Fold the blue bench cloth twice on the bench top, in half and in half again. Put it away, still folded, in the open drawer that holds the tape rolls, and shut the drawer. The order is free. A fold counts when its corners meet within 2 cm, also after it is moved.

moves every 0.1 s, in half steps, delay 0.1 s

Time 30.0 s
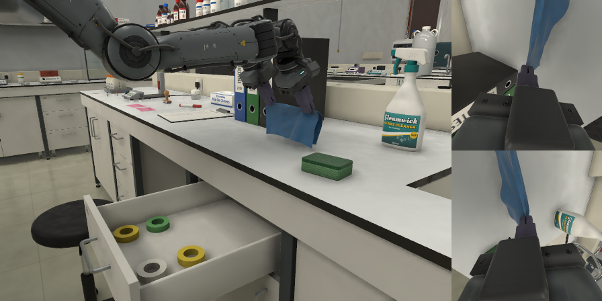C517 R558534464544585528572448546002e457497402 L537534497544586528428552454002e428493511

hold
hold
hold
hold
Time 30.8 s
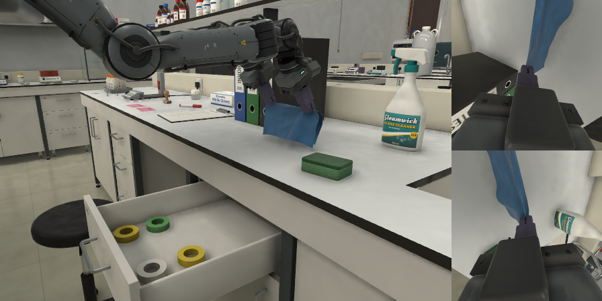C517 R558534464544585528572448546002e457497402 L537534497544586528428552454002e428493510

R498502498 L498500500
R490506492 L490504494
R479512485498500504500 L477512487498498504500
R461520474494500508500 L461520476496498508500
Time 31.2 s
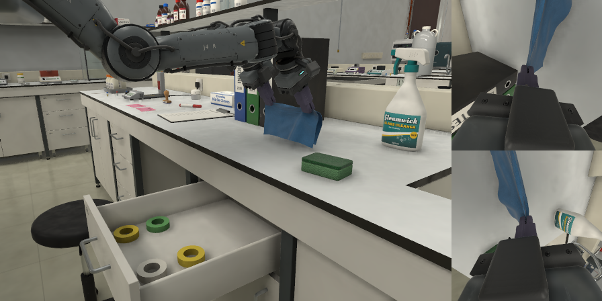C517 R557535463544585528572448546002e456498402 L536534497544586528428552454002e427493510

R450524468492500510500 L450526468493500512500
R444530463491500512500 L444532463493500512500
R446534463491500514500 L446534465493500512500
R448538465491500512500 L450538468491500512500
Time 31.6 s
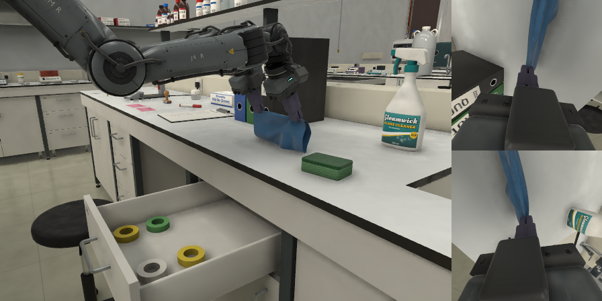C517 R547540457537590524575456549002e450504399 L525540490537590524424544451002e421500507

R452540468493500512500 L451540470493500512500
R452544468494500510500 L452542468494500510500
R454544468494500508500 L451544470496500510500
R453544470496500508500 L453544470496500508500
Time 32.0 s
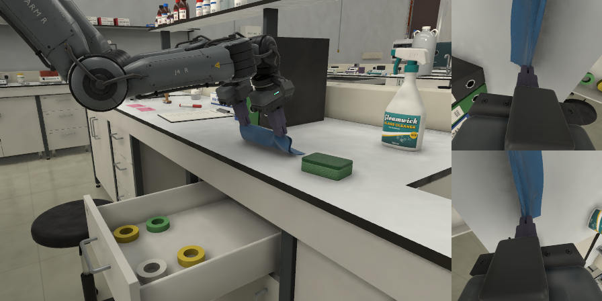C517 R535549450529594519579465551002e442510396 L514549483529594519421535449002e415506503

R455540472 L455542472
R465532478498500502500 L465532480498498502500
R477522485498500502528 L477520485500500502528
R492510492 L492510494500500502500
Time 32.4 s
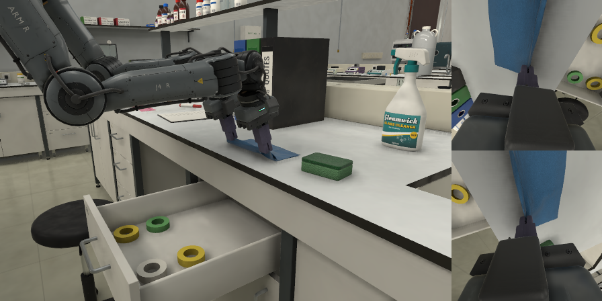C517 R526557444526595517580469551002e434515392 L505557477526595517420531448002e408511502

hold
L500500500
L498500500
hold
